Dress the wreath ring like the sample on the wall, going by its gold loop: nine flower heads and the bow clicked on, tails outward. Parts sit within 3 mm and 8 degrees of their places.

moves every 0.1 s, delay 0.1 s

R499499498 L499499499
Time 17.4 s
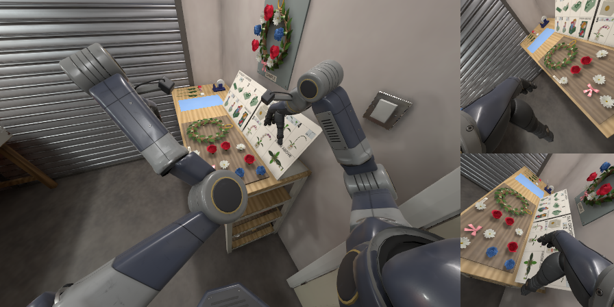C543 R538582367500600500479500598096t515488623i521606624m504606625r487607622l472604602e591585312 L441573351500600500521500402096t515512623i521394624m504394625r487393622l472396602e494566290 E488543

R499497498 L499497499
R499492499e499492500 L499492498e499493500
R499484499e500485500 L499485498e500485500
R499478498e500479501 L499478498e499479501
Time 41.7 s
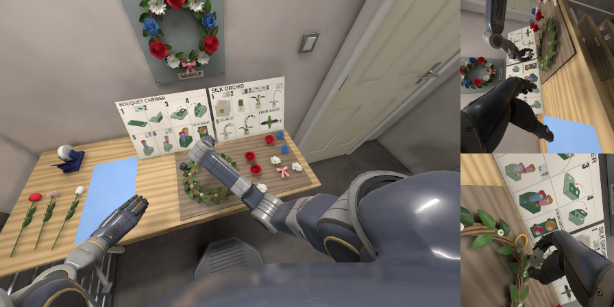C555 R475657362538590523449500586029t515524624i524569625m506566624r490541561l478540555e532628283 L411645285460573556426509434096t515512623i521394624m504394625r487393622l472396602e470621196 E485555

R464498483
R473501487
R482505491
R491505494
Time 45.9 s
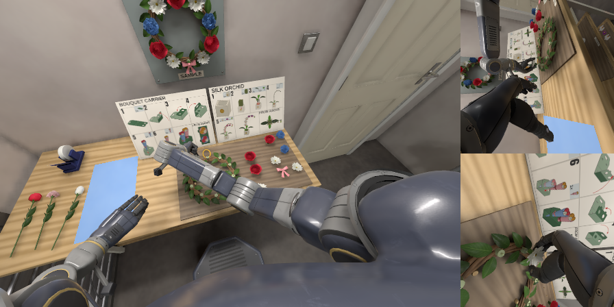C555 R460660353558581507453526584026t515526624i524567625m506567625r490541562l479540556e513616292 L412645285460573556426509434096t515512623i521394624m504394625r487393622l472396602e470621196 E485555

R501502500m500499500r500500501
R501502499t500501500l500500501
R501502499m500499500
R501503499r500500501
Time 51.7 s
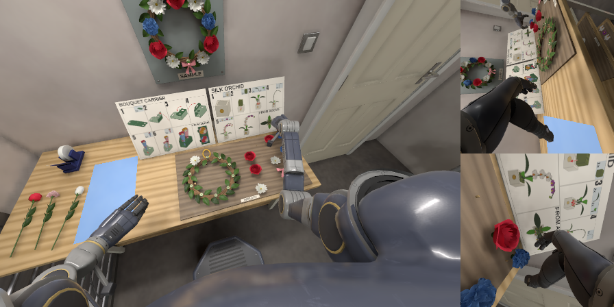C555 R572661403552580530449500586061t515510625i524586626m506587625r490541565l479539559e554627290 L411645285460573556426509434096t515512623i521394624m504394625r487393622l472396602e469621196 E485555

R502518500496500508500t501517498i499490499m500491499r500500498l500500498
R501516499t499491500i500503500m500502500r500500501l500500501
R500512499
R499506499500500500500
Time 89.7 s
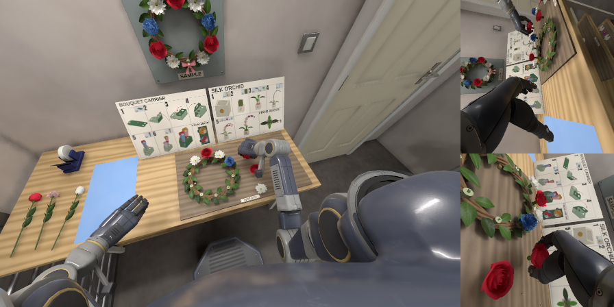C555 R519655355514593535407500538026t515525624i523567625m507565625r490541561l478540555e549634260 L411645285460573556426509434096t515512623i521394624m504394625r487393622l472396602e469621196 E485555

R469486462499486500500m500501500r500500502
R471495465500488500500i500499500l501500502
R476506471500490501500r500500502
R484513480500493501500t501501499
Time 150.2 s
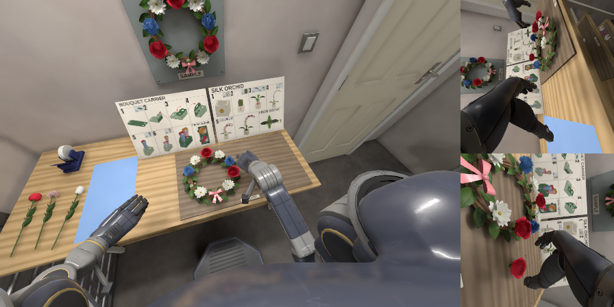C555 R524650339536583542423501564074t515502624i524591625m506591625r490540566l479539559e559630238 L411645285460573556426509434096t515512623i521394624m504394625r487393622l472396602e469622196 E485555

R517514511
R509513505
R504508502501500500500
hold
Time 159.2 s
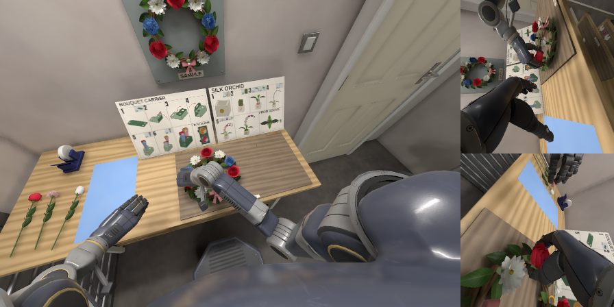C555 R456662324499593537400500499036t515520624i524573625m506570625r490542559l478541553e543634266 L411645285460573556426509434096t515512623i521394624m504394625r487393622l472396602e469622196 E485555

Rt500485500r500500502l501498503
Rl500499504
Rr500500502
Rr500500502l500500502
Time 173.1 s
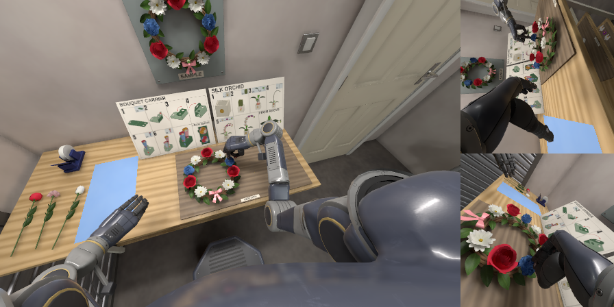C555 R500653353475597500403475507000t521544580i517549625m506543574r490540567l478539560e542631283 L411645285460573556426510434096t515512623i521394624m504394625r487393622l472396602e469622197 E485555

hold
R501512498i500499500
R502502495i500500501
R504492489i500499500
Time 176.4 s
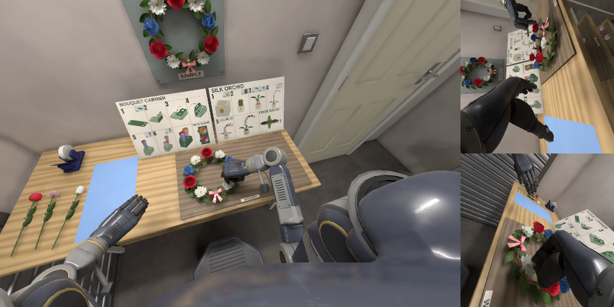C555 R499654321477597499403477507000t521544580i517548624m506543574r490540567l478539560e550634253 L411645285460573556426509434096t515512623i521394624m504394625r487393622l472396602e469622197 E485555

R501514499
R502518499
Ri500502501
Ri499503501
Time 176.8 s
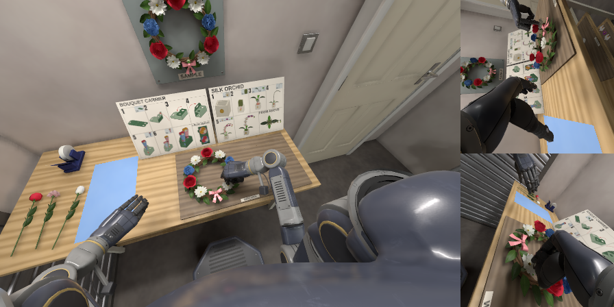C555 R498656322475597500404475507000t521544580i518545624m506543574r490540567l478539560e550634253 L411645285460573556426510434096t515512623i521394624m504394625r487393622l472396602e469622197 E485555

R502517500
Ri499503501
R502515500
R502506500i499504501
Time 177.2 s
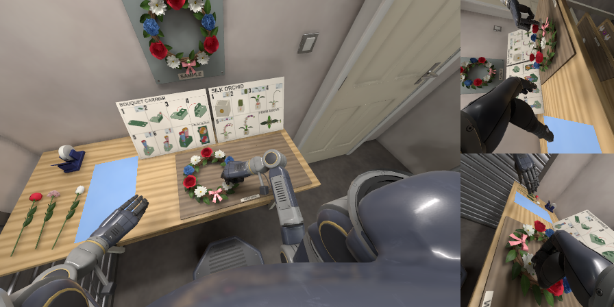C555 R498656322474597500404475507000t521544580i517547624m506543574r490540567l478539560e550634253 L411645285460573556426510434096t515512623i521394624m504394625r487393622l472396602e469622197 E485555

R499497498
R487492491
R475490484
R472495480i500502501
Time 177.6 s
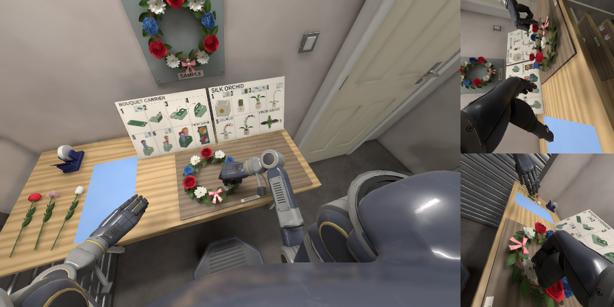C555 R495654318476597498403477508000t521544580i517547624m506543574r490540567l478539560e550634251 L411645285460573555426509434096t515512623i521394624m504394625r487393622l472396602e469622196 E485555

R475500481
R483508487i500501500
R492514495
R498515498
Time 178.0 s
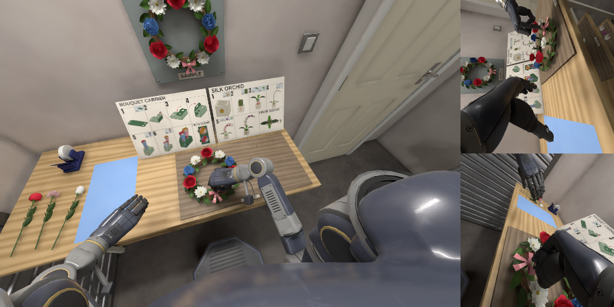C555 R485656312477597499403477507000t521544580i517548624m506543574r490540567l478539560e553633248 L411645285460573556426509434096t515512623i521394624m504394625r487393622l472396602e469622197 E485555

R500511499
R501510499i499503501
R502513499
R502516499
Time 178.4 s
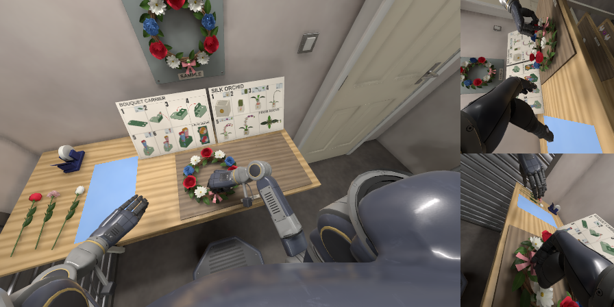C555 R484658313475597500403475507000t521544580i517547624m506543574r490540567l478539560e554633248 L411645285460573556426509434096t515512623i521394624m504394625r487393622l472396602e469622197 E485555

R502518500
R503518499
hold
hold
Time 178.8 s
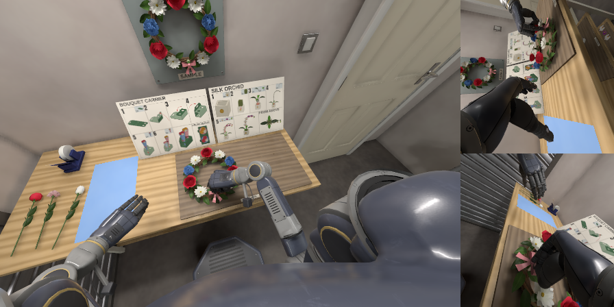C555 R484659313474597500404474507000t521544580i517547624m506543574r490540567l478539560e554633248 L411645285460573556426510434096t515512623i521394624m504394625r487393622l472396602e469622197 E485555

hold
R503507500i499505502
R501496500
R490488501
R478483501i500499499
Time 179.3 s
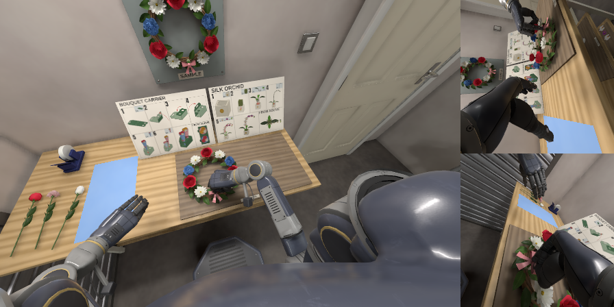C555 R485658312476597499403476507000t521544580i517550625m506543574r490540567l478539560e554633248 L411645285460573556426509434096t515512623i521394624m504394625r487393622l472396602e469622197 E485555

R472488500
R470496500i500498499
R476503500
R483506500
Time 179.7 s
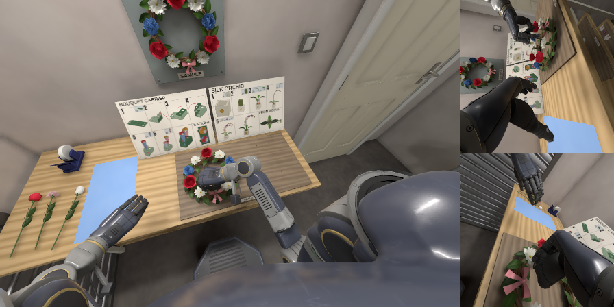C555 R472653313477597499403477507000t521544580i517549624m506543574r490540567l478539560e551634256 L411645285460573556426509434096t515512623i521394624m504394625r487393622l472396602e469622196 E485555

R492509500
R498511500
R501512499i499504502
R502515499i499504502
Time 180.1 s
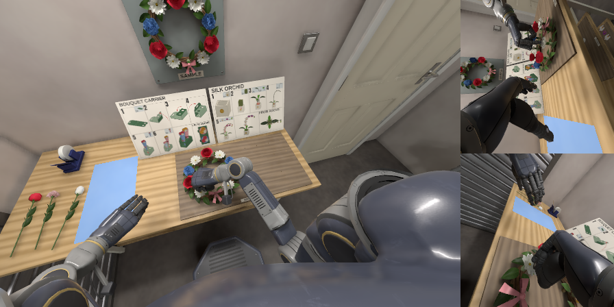C555 R468655313475597499403476507000t521544580i517546624m506543574r490540567l478539560e551634257 L411645285460573556426509434096t515512623i521394624m504394625r487393622l472396602e469622197 E485555

R503519500
R503520500i500501500
R503521500
Ri500502501
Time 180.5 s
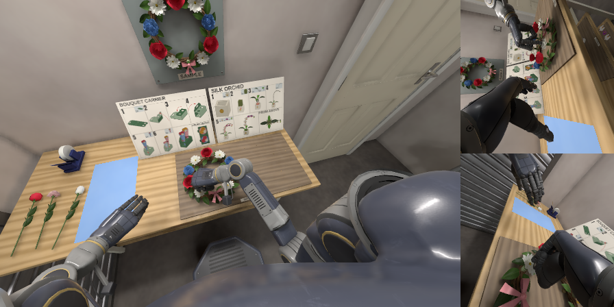C555 R468656314474597500404474507000t521544580i517547624m506543574r490540567l478539560e551634257 L411645285460573556426509434096t515512623i521394624m504394625r487393622l472396602e469622197 E485555

Ri500501500
Rt500501500
R503518499
R503505499
R504488500
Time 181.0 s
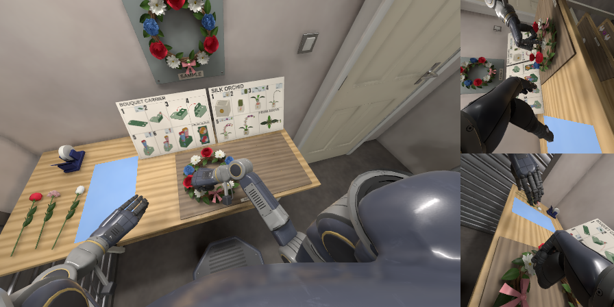C555 R468656314474597499404474508000t521544580i518546624m506543574r490540567l478539560e551634257 L411645285460573556426510434096t515512623i521394624m504394625r487393622l472396602e469622197 E485555

R509468501500500497500i499501501
R517455503502501497500i500501500
R531462506503501496500i500502501
R543473509504500495500
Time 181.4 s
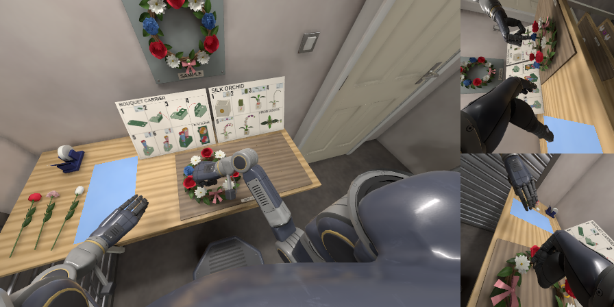C555 R476641315480598502402480508000t521544580i518547624m506543574r490540567l478539560e549634260 L411645285460573556426509434096t515512623i521394624m504394625r487393622l472396602e469622196 E485555

R550483510504500494500
R553490512504500493500
R553494512504500493500
R553496512505500493500
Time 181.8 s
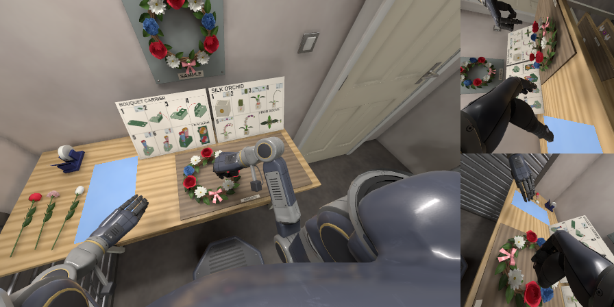C555 R499635320489599508401488508000t521544580i518548625m506543574r490540567l478539560e548634260 L411645285460573556426509434096t515512623i521394624m504394625r487393622l472396602e469622196 E485555

R553496512505500493500
R551496511504500494500
R539497508503500495500
R526499505502500497500
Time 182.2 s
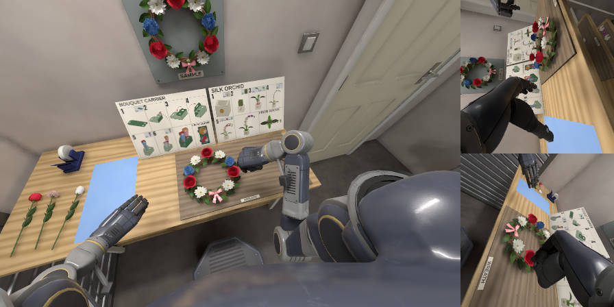C555 R518634325496599514400495508000t521544580i518548624m506543574r490540567l478539560e547634263 L411645285460573556426509434096t515512623i521394624m504394625r487393622l472396602e469622196 E485555

R520499504501500498500
R519498504501500497500e506499507
R518498504e513499506
R518499504501500498500e517500504
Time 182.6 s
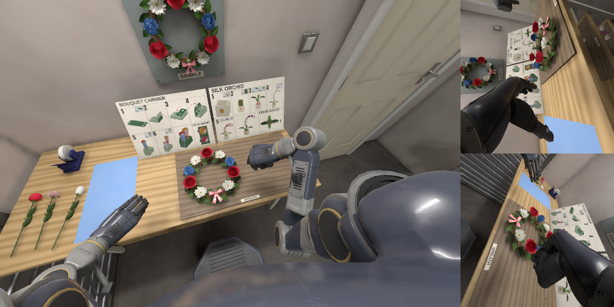C555 R527633327500599516400499508000t521544580i518548624m506543574r490540567l478539560e548634266 L411645285460573556426509434096t515512623i521394624m504394625r487393622l472396602e469622196 E485555

R515499502e514500502
R508499501501501499500e507500500
hold
R499500499500500500500
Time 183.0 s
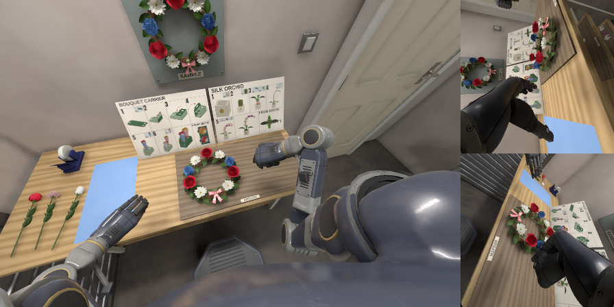C555 R532633329502598517400500508000t521544580i518548625m506543574r490540567l478539560e553634267 L411645285460573556426509434096t515512623i521394624m504394625r487393622l472396602e469621196 E485555

hold
Rt500500502i499503501
Rt499499515i499516504m500501510
Rt497483536i501534504m499510530
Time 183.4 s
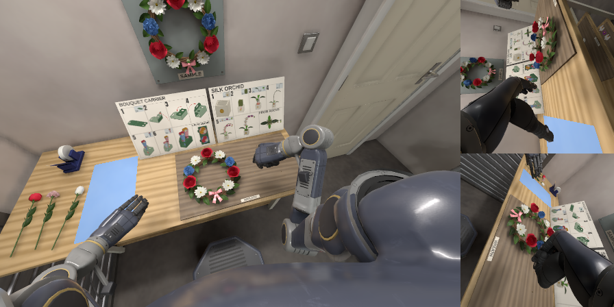C555 R532633329501599517400500508000t521544582i517549625m506543575r490540567l478539560e553634267 L411645285460573556426509434096t515512623i521394624m504394625r487393622l472396602e469622196 E485555

Rt495456541i502547500m499538547l501500500
Rt495450527i505541496m500553539
Rt497459507i506529495m501546520
Rm502529503
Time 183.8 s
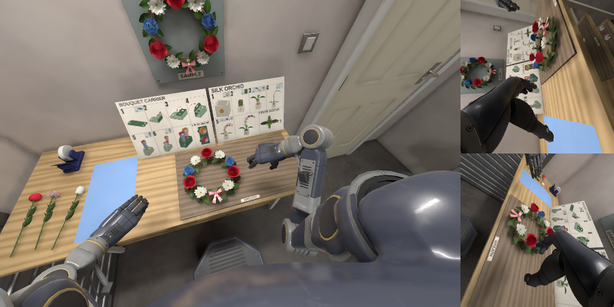C555 R532633329501599517400500508075t516501625i520596627m505585625r490540567l478539560e553634267 L411645285460573556426509434096t515512623i521394624m504394625r487393622l472396602e469622196 E485555

Rm501515499
hold
Rm500503500
hold
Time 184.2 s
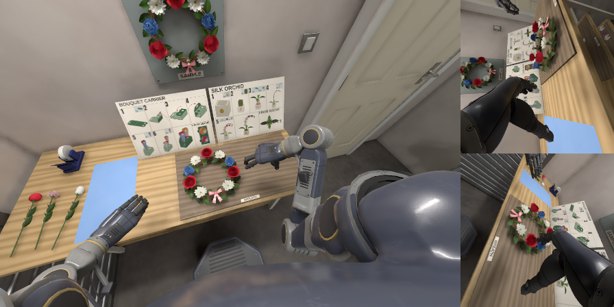C555 R532633329501599517400500508096t515488623i524606624m506606625r490540567l478539560e553634267 L411645285460573556426509434096t515512623i521394624m504394625r487393622l472396602e469622196 E485555

hold
hold
hold
hold
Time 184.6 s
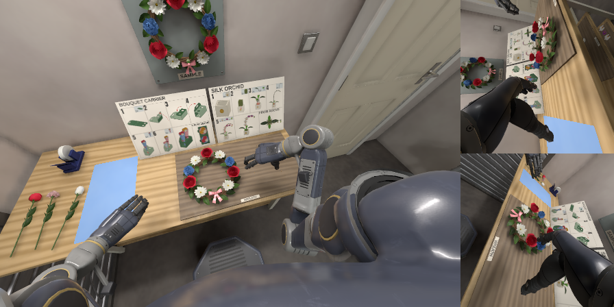C555 R532633329501599517400500508096t515488623i524606624m506606625r490540567l478539560e553634267 L411645285460573556426509434096t515512623i521394624m504394625r487393622l472396602e469622196 E485555

hold
hold
hold
hold
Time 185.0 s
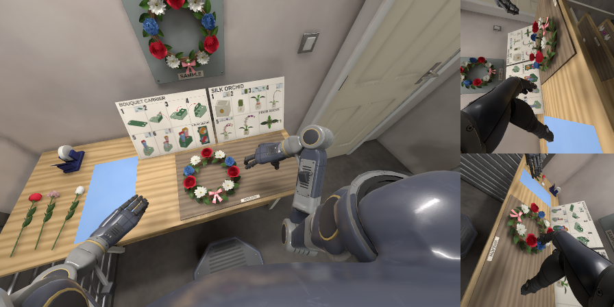C555 R532633329501599517400500508096t515488623i524606624m506606625r490540567l478539560e553634267 L411645285460573556426509434096t515512623i521394624m504394625r487393622l472396602e469622196 E485555

done
